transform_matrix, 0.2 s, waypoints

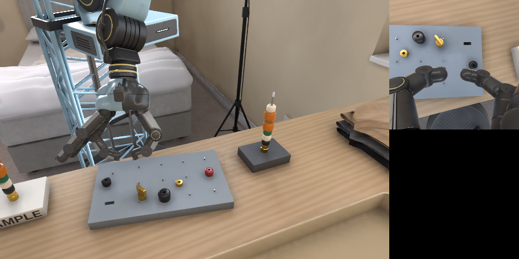R 508 -288 82, 34 -38 -86, -67 -74 6, 21, tips 0 -24 158, 30 125 157, 0 21 160, -30 125 157. Camera 929 -522 466, -56 61 -56, 75 66 -2
matrix: 0.657 -0.673 0.340 0.508 -0.561 -0.737 -0.377 -0.288 0.504 0.057 -0.862 0.082; gripper: 0.021; thumb: 0.000 -0.024 0.158; index: 0.030 0.125 0.157; middle: 0.000 0.021 0.160; ring: -0.030 0.125 0.157

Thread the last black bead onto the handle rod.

matrix: 0.622 -0.717 0.316 0.489 -0.600 -0.695 -0.397 -0.323 0.504 0.057 -0.862 0.069; thumb: 0.000 -0.023 0.158; index: 0.030 0.124 0.157; middle: 0.000 0.022 0.160; ring: -0.030 0.126 0.157
